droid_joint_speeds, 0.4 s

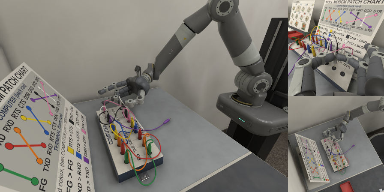R joints 17 31 -11 114 79 85 -79, 703 -41 911, 74 64 -22, 66 -75 3, 3, tips 0 -15 158, 30 94 176, 0 11 160, -30 95 176. Torso joints 571. Base. Camera 766 480 1213, -26 -85 -46, -96 29 1

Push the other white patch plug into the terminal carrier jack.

[0.00, 0.05, 0.01, 0.01, 0.03, 0.01, -0.06, 1.00, 0.000, 0.000, 0.000, 0.000, 0.000, 0.000, 0.000, 0.000, 0.000, 0.000, 0.000, 0.000, 0.000, 0.000, 0.000, 0.000]
